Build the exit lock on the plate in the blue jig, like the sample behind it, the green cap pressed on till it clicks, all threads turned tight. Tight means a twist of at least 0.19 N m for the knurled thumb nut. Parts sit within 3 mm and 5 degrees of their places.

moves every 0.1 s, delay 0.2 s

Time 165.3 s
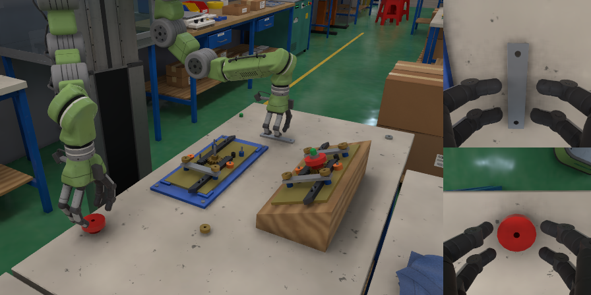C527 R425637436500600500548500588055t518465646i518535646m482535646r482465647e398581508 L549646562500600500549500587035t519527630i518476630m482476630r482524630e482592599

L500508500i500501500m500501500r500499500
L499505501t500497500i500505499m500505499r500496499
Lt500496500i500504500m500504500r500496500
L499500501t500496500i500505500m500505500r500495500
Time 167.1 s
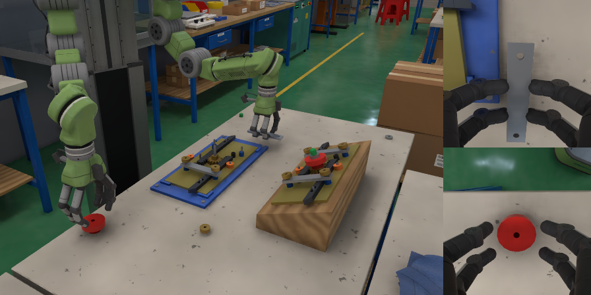C527 R425637436500600500548500588055t518465646i518535646m482535646r482465647e398581508 L534641549501600500549499587019t519519629i518484630m482483630r482518630e475591598

L456488470
L460491476
L469498483
L479503488
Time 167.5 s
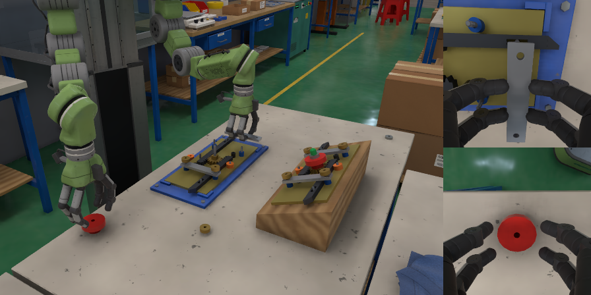C527 R425637436500600500548500588055t518465646i518535646m482535646r482465647e398581508 L515636534501600500549499587019t519519629i518484630m482483630r482518630e470589595

L489504494
hold
L499500501
hold
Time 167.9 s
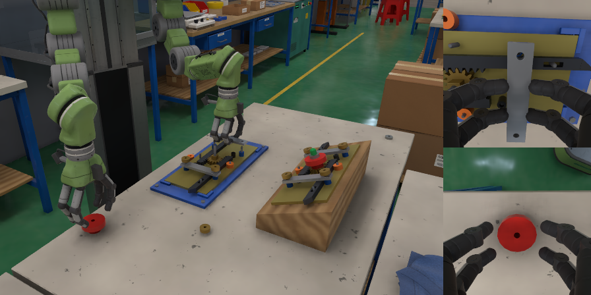C527 R424637436500600500548500588055t518465646i518535646m482535646r482465647e398581508 L505636528501600500549499587019t519519629i518484630m482483630r482518630e468588594

hold
L500500501
L500502500
L500503500500499500500
L500503501
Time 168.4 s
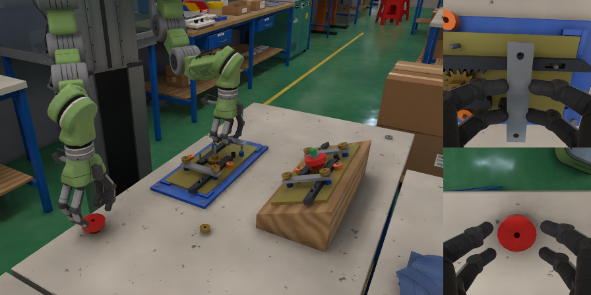C527 R424637436500600500548500588055t518465646i518535646m482535646r482465647e398581508 L505636528500600500549500587019t519519629i518484630m482483630r482518630e468588594

L500503501
L500503501
L499503501
L499504501
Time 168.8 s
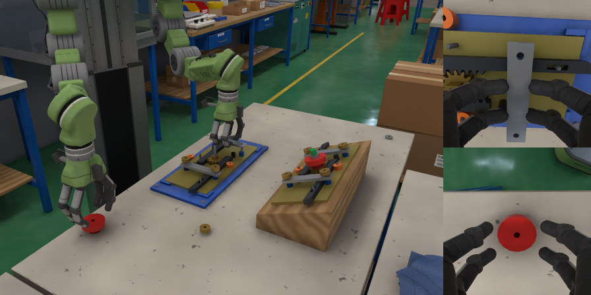C527 R425637436500600500548500588055t518465646i518535646m482535646r482465647e398581508 L505638528500600500549500587019t519519629i518484630m482483630r482518630e468589594

L500504501
L500504501
L500504501
L500504501
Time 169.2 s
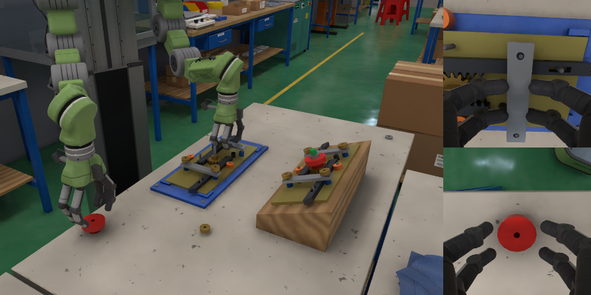C527 R424637436500600500548500588055t518465646i518535646m482535646r482465647e398581508 L505640528500600500549500587019t519519629i518484630m482483630r482518630e468590594

L500503501
L500504501t500496499i500507497m500508496r500491496
L499503501t500499500i500503499m500503499r500496499
L499501501t500501500i500499500m500499500r500501500
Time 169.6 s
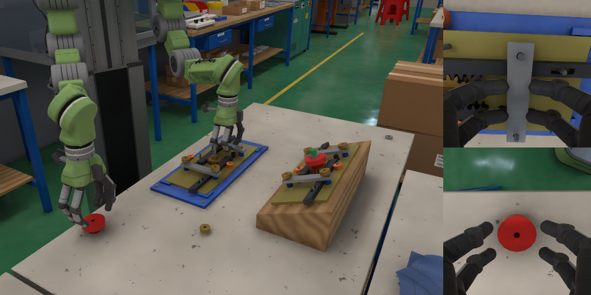C527 R424637436500600500548500588055t518465646i518535646m482535646r482465647e398581508 L505642528500600500549500587019t519519629i518484630m482483630r482518630e468590595

hold
Lt500502500i500498500m500498500r500502500
Lt500502500i500498500m500498500r500502500
L500500501t500504500i500496500m500496500r500504500
hold
Lt500501500i500496500m500497500
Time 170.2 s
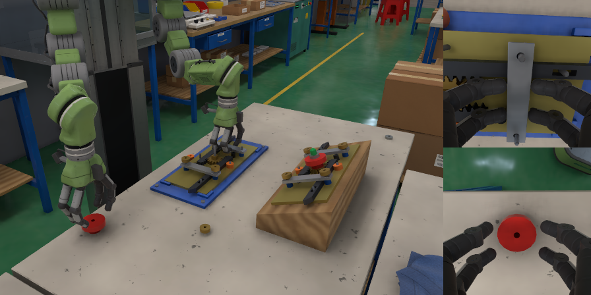C527 R424637436500600500548500588055t518465646i518535646m482535646r482465647e398581508 L505643528500600500549500587025t519522630i518481630m482480630r482521630e468591595

Lm500498500
L501500502
hold
Lt500500501
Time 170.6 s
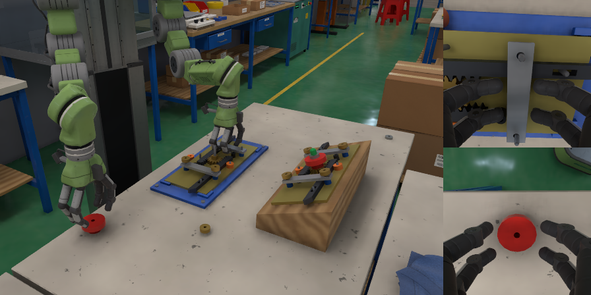C527 R424637436500600500548500588055t518465646i518535646m482535646r482465647e398581508 L505643528500600500549500587031t519524630i518477630m482477630r482524630e468591595

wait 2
R505493511500489500500t500505500i500495500m500495500r500505500 L503488503500499500500
R512487523500477500500t500510500i500490500m500490500r500511500 L508478506500497500500
R520488535500465500500t500503500i500496500m500496500r500505500e501494524 L519475513499493500500e503495498
R525492544500455500500t500507499i500489498m500489498r500511498 L531476521500490500500t500502500i500497500m500497500r500502500
